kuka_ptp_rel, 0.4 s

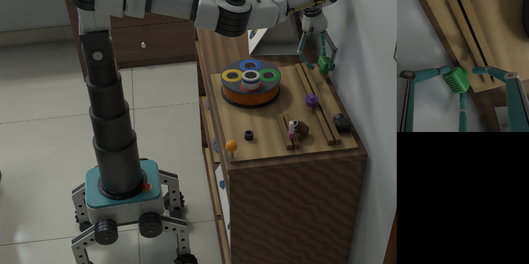R joints 76 18 -82 48 -110 73 91, 742 -96 64, 21 -2 -98, -50 86 -13, 59, tips 0 -38 200, 27 15 200, -34 20 200. Torso joints 445. Base. Camera 113 -1674 1174, 9 76 -64, 99 -16 -5

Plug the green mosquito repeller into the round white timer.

GRIP(53.1)
SET_index({index_x -5.8, index_y -3.2, index_z 0.0})
